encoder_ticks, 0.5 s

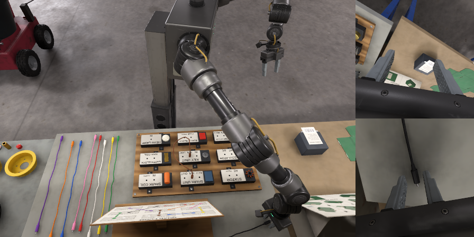R joints 74 50 -125 51 -45 14 69, 506 -618 25, 2 -7 -100, -54 84 -7, 30. L joints 106 22 -110 123 -56 -10 134, 465 75 280, 20 -28 -94, 82 58 0, 70. Torso joints 906. Base. Camera 161 -914 1032, -12 60 -79, 98 21 0
2892,2615,629,2627,1535,2209,2836,30,3250,2296,791,3452,1412,1937,3577,70,906,0,0,2048

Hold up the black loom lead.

2944,2758,665,2754,1476,2181,2782,44,3250,2296,791,3451,1412,1938,3576,69,905,0,0,2048
